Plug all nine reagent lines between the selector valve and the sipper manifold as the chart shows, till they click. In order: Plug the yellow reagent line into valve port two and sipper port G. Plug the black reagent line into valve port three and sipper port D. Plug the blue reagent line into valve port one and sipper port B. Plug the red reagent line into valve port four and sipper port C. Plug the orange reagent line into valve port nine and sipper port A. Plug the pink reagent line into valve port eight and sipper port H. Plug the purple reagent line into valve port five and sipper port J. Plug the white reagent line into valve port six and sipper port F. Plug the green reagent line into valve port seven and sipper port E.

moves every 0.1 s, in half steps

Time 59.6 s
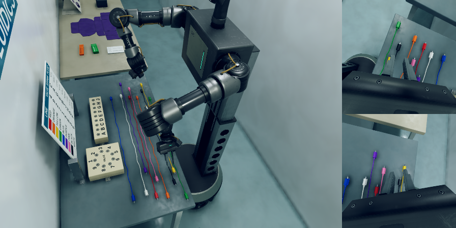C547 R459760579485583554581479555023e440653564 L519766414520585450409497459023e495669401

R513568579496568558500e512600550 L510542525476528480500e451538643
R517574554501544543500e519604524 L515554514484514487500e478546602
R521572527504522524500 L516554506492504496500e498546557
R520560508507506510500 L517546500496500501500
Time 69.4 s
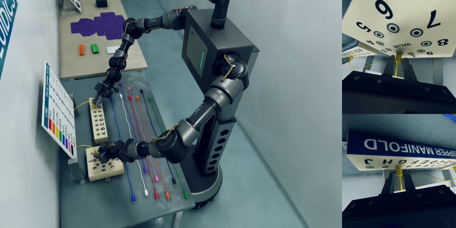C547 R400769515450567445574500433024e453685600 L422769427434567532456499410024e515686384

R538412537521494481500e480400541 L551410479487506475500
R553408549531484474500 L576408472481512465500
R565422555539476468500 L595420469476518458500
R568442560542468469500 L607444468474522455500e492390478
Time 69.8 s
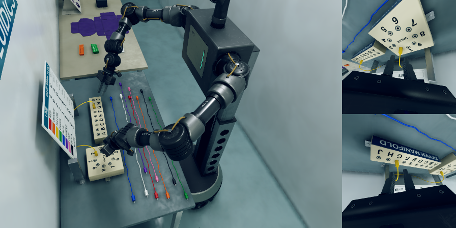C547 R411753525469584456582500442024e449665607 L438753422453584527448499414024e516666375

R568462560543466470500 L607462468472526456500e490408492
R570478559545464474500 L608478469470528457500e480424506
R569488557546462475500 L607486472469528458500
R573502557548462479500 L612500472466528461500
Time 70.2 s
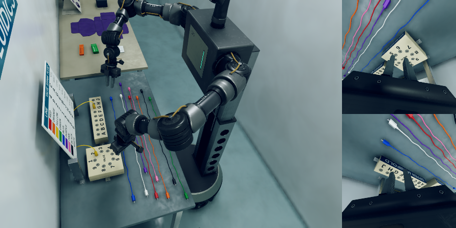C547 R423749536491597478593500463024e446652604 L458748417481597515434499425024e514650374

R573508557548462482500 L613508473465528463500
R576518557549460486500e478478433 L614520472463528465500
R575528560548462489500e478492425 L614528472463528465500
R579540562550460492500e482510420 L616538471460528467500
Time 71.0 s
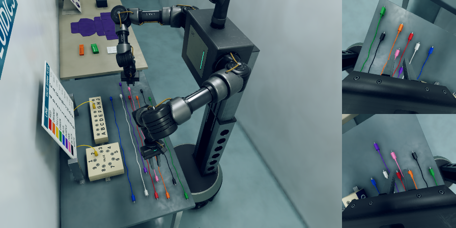C547 R453764560494592539599500514024e441657575 L503764406518592465411500454024e501655387

R574572561543468507500e517594387 L610572470460524481500
R562564552535474508500e524584391 L592562475467520487500
R551552542527478508500e530576409 L572550482473516489500
R536538531521484505500 L553538485480512492500
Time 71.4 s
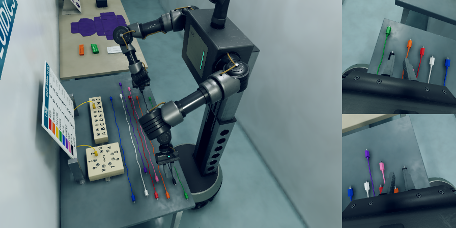C547 R464776570482581556595500531024e445673556 L520776401520580444406500466024e496674400

R525526522515490504500 L538528488487508495500
R515516514509494503500 L524518493491504497500
R510512508 L513510498
L504504499
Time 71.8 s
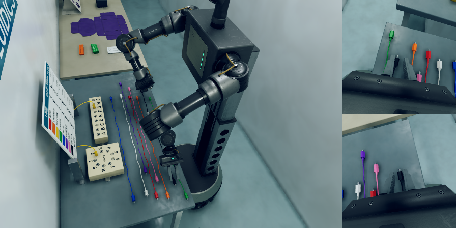C547 R467779572478577560594500534024e449681550 L524779400520577439405500468024e497681405

L502502499499500498500
L502500499
hold
hold
hold
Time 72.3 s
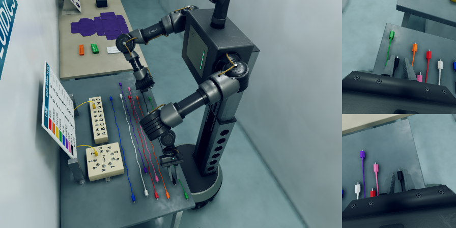C547 R467779572478577560594500534024e449681550 L524779400520577439405500469024e497681405

R498518501 L502522503500506500500
R495534503501502502500 L505542504501510502500
R498540504 L505548504
R498532501 L501534502
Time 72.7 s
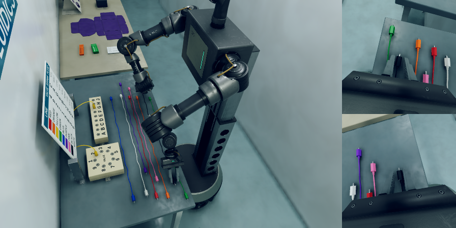C547 R466785573478576561594500533024e450685551 L525786400517577438404500473024e498686407

R502520499 L498518501
R500508500
hold
R500498500500500500477 L500504500500500500477
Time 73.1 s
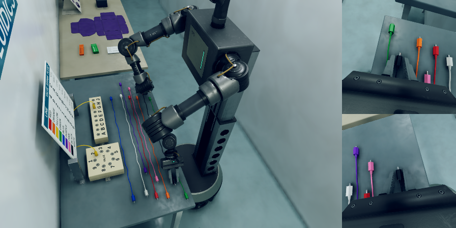C547 R466787573478576561594501533024e451687551 L525787400517577438404500473024e499688408

hold
hold
hold
R499500498
hold
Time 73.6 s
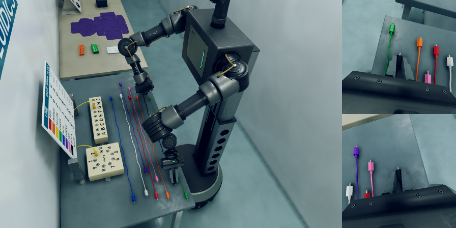C547 R467787573478576561594501533015e451687551 L525787400518576438404500473015e499688408

hold
hold
R493484493495504496500 L489486502507498503500
R484462484487506495500 L479466505513496505500e490446468
R471430472475510493500 L460430506525492507500
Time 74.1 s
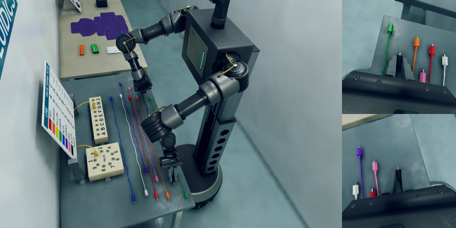C547 R465782571481580557595500531015e449682553 L522783401517580442404499471015e498684405

R462408463467514491500 L448404509533488509500
R448390453462520490500e457352600 L433384512538484513500
R438384445459524490500e474354607 L423382512540482516500
R426388439458526492500 L412386510539480517500
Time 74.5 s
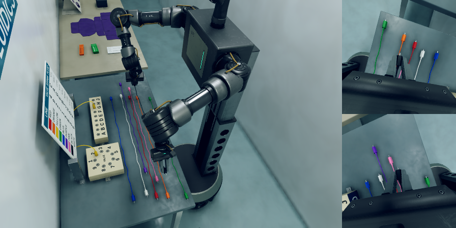C547 R454761562493593537598500518015e441657570 L509762403513593465408499461015e502658387

R417396436459528494500e506406610 L401394508537478516500
R407404435463532496500e512434591 L390402506535476515500e567426435
R400412436464532498500e514450566 L384412500531474517500
R390420435467534501500e511454544 L377420495530474518500
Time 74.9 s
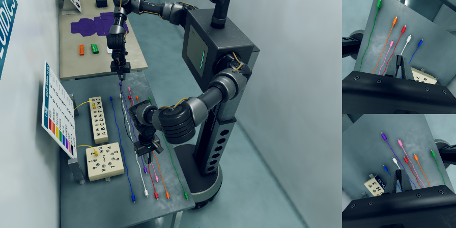C547 R437743549500599514600500498015e442641588 L488743403507599488415499447015e514641374

R384426434466534504500e509462523 L373426488527474518500
R378434436470536506500 L371434485525472519500
R375442438468536507500 L368442482524472520500
R369446437470536509500 L364446479522472521500
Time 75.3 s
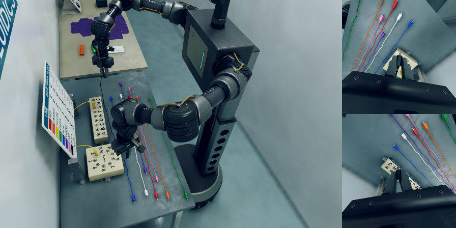C547 R413730536498600493596500474015e443636590 L463730400495600506427500432015e517636372

R369454437471536510500 L361454482520472522500
R373464425471538515500e490510454 L359464493521470524500e468506527
R382472409470538516500e490516446 L358472508521470527500
R409486385469536519500 L367486543520472530500
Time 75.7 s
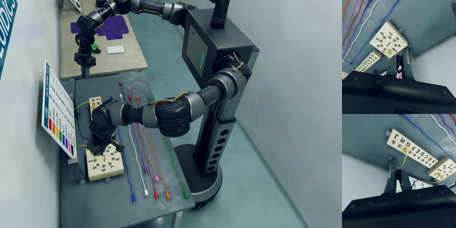C547 R389723521487596475587500451015e441638581 L436723399477596517441500419015e511637377

R442502367470534520500 L384502578519474531500
R488524360473528521500 L412522609518478529500
R522540363476522521500 L437540624517482527500
R553564386476516521500e500564483 L469564621514488527500
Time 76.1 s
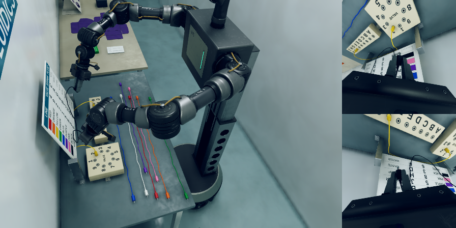C547 R387728495469588463577501436015e440647571 L419728419457587523453500412015e505646383

R567586410476510521500 L492586608515492529500
R574608449475506520500 L516606579515496529500e524600489
R573618479476502519500 L529618553514498527500e537608484
R564618502479500519500 L535616529513500525500e543604485
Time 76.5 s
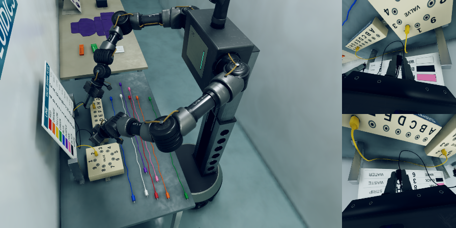C547 R400748486457576452575500433015e442664574 L421748433442576529455499411015e507665382

R551606511483498517500 L531606517512500521500
R540590512485500513500 L527590508510500518500
R528574510488500511500 L521574505507500514500
R520554508491500508500e519550506 L514554503505500511500
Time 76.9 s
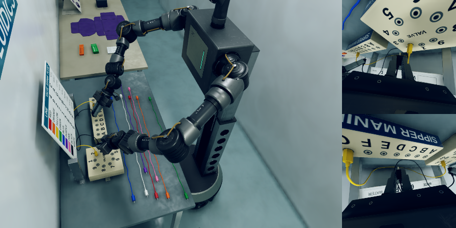C547 R406764488451568445575500433015e446680579 L425764434434568533455500411015e514681382

R515540507493500507500e514532503 L510538500504500509500
R509524503e509518503 L507524503
R506516501497500502500 L507516503
L502506503501500502500
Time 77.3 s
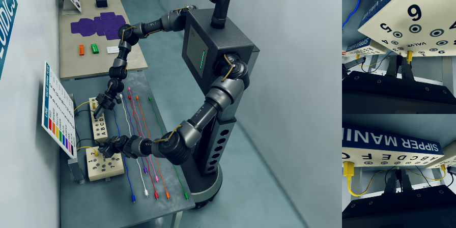C547 R408768488449565443575500433015e449685580 L426768434432565534455499411015e517686383

hold
hold
R501500502
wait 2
R502506499 L500506500502500499500
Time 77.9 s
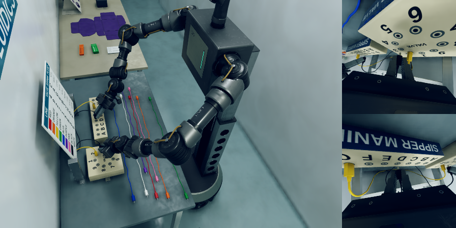C547 R408769488449565443575500433015e449685580 L426768435432564534455499411015e517687383

R501512497 L500510500
R501516497 L500516500
R500516500 L500516500
R501520502 L500518500
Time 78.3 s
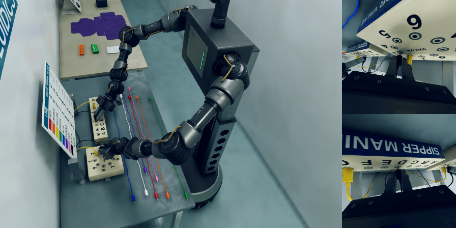C547 R408771488449565443575500433015e449687579 L426771435432564535455500411015e517689384

R501522502 L500522500499500498500
R500528500 L500528500
R500534500 L500532500
R500536500502498496500 L500536500
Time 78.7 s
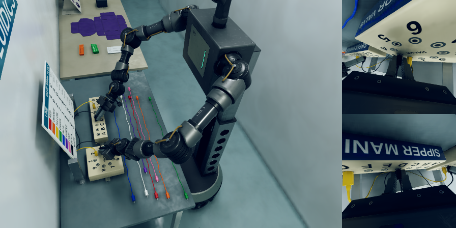C547 R408773488448563442574501433015e451690578 L426773435430563534455500411015e517691386

R500538500 L500538500
R501532502
R500530500 L500528500
R500520500 L500518500
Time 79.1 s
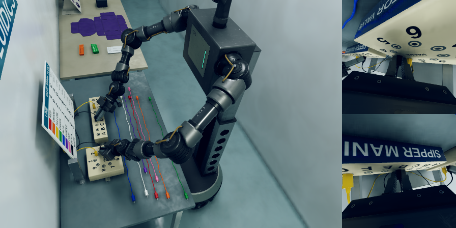C547 R408773488448562442575500433015e451691578 L426773435430563535455500410015e517692386

R500510500e493488497 L502508499e494486495
R500502500e492484498 L502500499
R501496502 L502496499
L502494499
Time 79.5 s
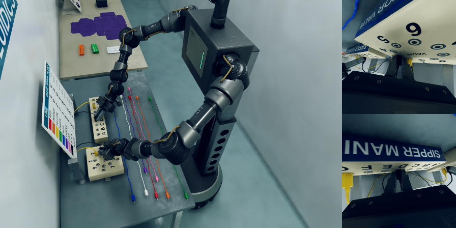C547 R408773488450564442575500434015e450689578 L426773435432565535455501411015e516690385

R501496502
hold
hold
hold
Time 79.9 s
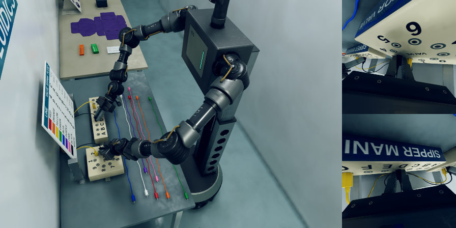C547 R408773488450565443575500434015e450688578 L426773435432565535455501411015e516689385

hold
hold
R501498502 L502498499
R501500502500500500510 L502500499501500502510
R501502502500500500509 L502502499500500500509
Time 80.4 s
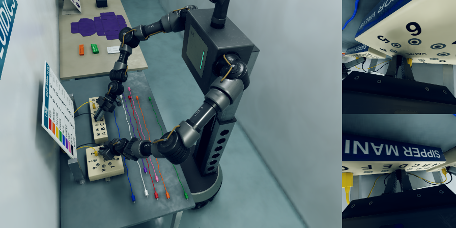C547 R408773488450565443575500434016e450688578 L426773435432565535455501411015e516690385

hold
hold
R503498501 L502498499
R508482504502502499500 L508480497499500498500
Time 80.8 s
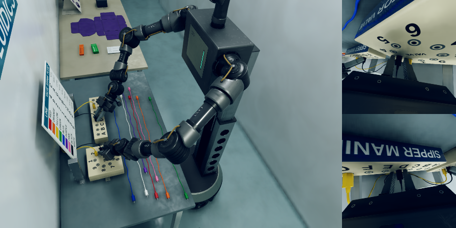C547 R408774488450565443575500434024e450688578 L426774435433565535455501411024e516689385

R512460511507502495500 L515460494495500493500
R520432525514498488500e474430530 L529430485491500484500
R529412538521494481500e468402534 L542412473487504475500
R529410553531486474500e468386527 L548408457481510465500
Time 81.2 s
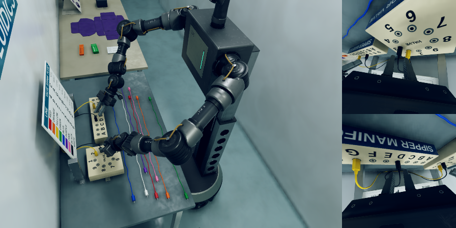C547 R411762492455572447576500435024e446677583 L431762432439572532455500411024e517678378

R529422563538476471500e473386514 L550422446476518458500
R520442568543470470500e478392496 L547442438472524456500
R516462569544466469500e484412480 L546462437472526456500
R513478564544466472500e486428459 L542478437470526457500
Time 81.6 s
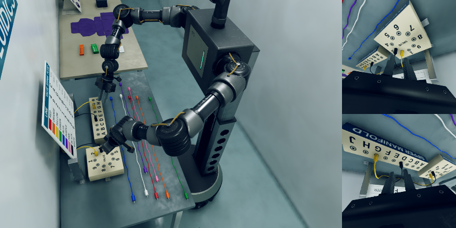C547 R416750505477590462586501449024e442658584 L440750421464590525443500418024e513659376

R510486561546464475500e489442445 L540486438470528460500
R510498561547464480500 L542498437467528462500
R509508562546462483500 L542508437466528465500
R507516563549462486500 L542516437465528466500
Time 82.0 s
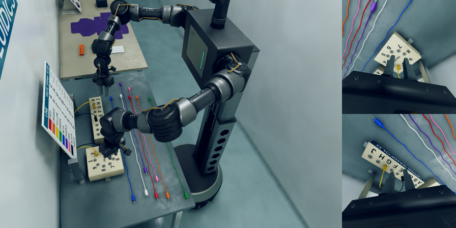C547 R417749516496599488596500472024e440649574 L448749409491599509429500430024e505650383

R505526564548462489500 L546526437463528467500e450488558
R504538563549464493500 L548536435460528470500e456506559
R503548564550464495500e510538416 L549546434459528472500e463534552
R504558563549464498500 L552558435459528472500
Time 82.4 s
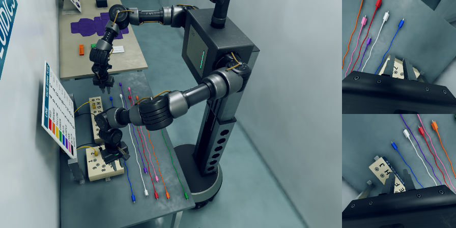C547 R418756529500598519600500496024e441650558 L457755397510598484417499444024e497651393

R504566565549464500500 L554568434459528475500
R501572565548464506500 L555574435456526479500e485578545
R499574562545468508500 L555576438459524482500e494588538
R497566553537472508500 L549568447465522485500e498582536
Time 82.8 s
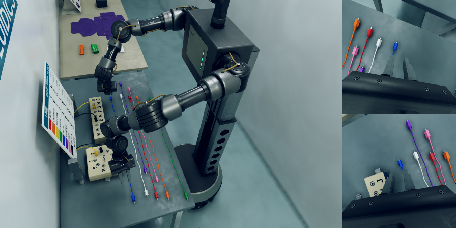C547 R418769541491588547598500519024e445664544 L467769384519588456409500460024e494664401

R499558544532478507500e531582464 L540558456470518489500e506576530
R498542533522482507500e525568483 L527542469478514493500e505560521
R501532523516488506500e520554491 L520532479484508494500e509546516
R500518514511492505500e513532494 L513518486489506498500e504526512
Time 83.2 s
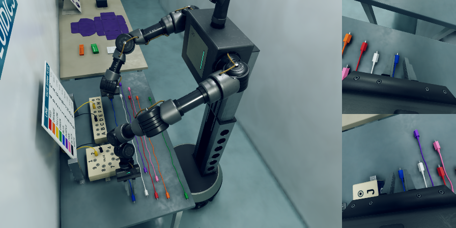C547 R417777548481578559595500531024e450677539 L473778377519578441405500469024e495676405

R501514509507496503500e511522495 L509512492
Re504510499 L504504495497502499500
R501502502 L502502499
hold
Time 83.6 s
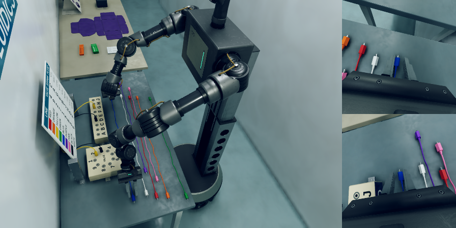C547 R417779549479576561594500533024e452680539 L475779376519577439405500470024e495678406

hold
hold
R502518499 L501518502500496500500
R502536499500502500500e521544495 L503536501500494500500e511544516
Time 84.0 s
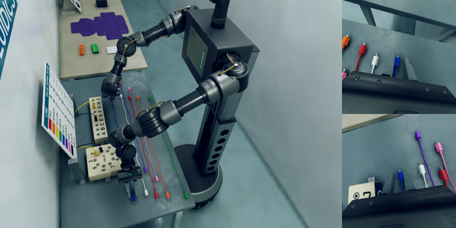C547 R417780549479576561594500533024e452680539 L475780376520576439405500470024e495679407

R503542498e525552495 L504542502
R500532500e523540494 L502532499
R499518498e514520495 L500518500
hold
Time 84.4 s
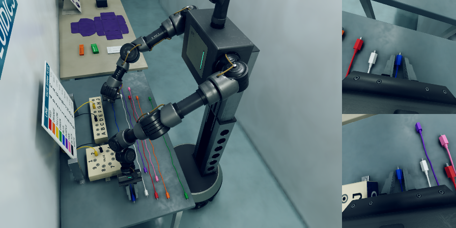C547 R417787549480577561595500532024e456688537 L475787376521576439405500468024e497686410

hold
R501500502500500500477 L500500500500500500477
hold
hold
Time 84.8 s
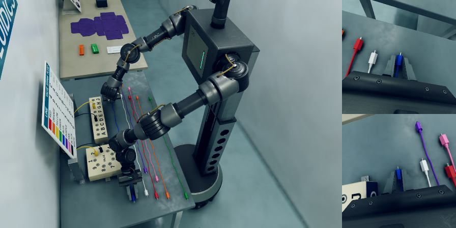C547 R418787549479577561595500532015e456689537 L475787376521576439405500468016e497686410

hold
hold
hold
R499482496493502497500 L495482503507498503500
R496460488485506496500 L488458508513496505500
